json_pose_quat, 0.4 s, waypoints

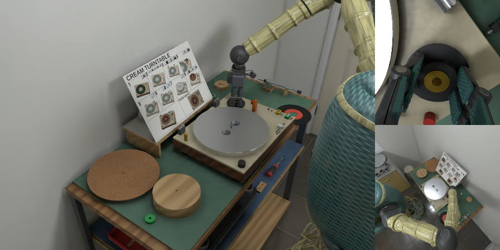R 684 -336 123, 0 0 -100, 51 -86 0, 47. Base. Camera -1 925 1042, 49 -63 -60, -80 -61 -1
{"arm": {"position": [0.684, -0.336, 0.123], "rotation": [0.001, -0.965, -0.264, 0.002], "gripper": 0.047}, "base": [0.000, 0.000, 0.000]}

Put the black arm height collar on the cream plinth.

{"arm": {"position": [0.684, -0.336, 0.122], "gripper": 0.064}}
